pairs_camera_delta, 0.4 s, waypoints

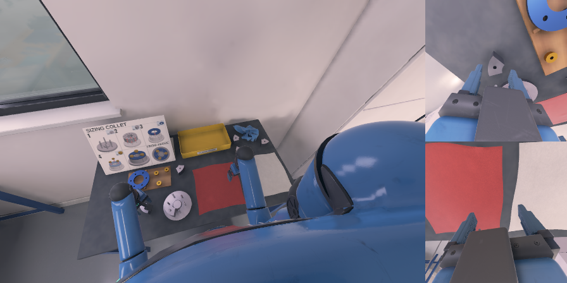R 140 186 844, 0 58 81, 92 -31 22, 94. L -344 322 760, 0 58 81, 55 -68 49, 60. Base. Camera 876, 0 -58 -81

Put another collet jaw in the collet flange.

R: position x=+0 y=+0 z=+0 | L: position x=-1 y=+19 z=+26 rotation rx=+0.0 ry=+0.3 rz=+0.4 | base forward=+0 left=+0 turn_left=+0.0
